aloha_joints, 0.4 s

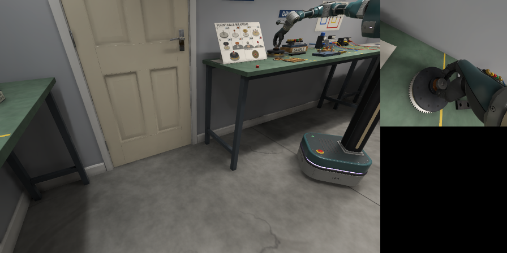R joints 99 66 -106 108 55 -91 105, 532 -366 941, 0 -1 -100, 47 -88 1, 30, tips 15 24 125, 24 68 125, 6 68 125, -9 40 58, -22 40 53. Torso joints 666. Base. Camera 700 1440 1100, 29 -82 -50, -95 -32 -2
[1.731, 1.156, -1.856, 1.880, 0.954, -1.586, 1.834, 0.31, 0.015, 0.024, 0.125, 0.024, 0.068, 0.125, 0.006, 0.068, 0.125, -0.009, 0.040, 0.058, -0.022, 0.040, 0.053, 0.666, 0.000, 0.000, 0.000]

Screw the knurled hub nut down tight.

[1.746, 1.393, -1.857, 1.922, 1.057, -1.010, 0.903, 0.40, 0.015, 0.019, 0.125, 0.024, 0.073, 0.125, 0.006, 0.073, 0.125, -0.010, 0.040, 0.061, -0.022, 0.039, 0.056, 0.667, 0.000, 0.000, 0.000]
